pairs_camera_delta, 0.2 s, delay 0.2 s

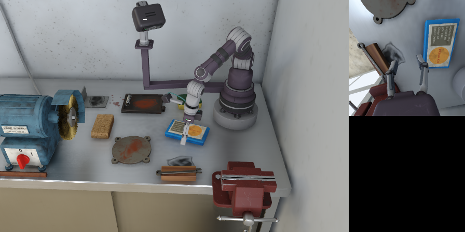R 34 63 1076, -15 76 63, 14 -62 77, 46. Camera 796, 0 -79 -62

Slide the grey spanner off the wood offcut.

position x=-11 y=+70 z=-71 rotation rx=-0.1 ry=-12.7 rz=-0.5 grip=-19
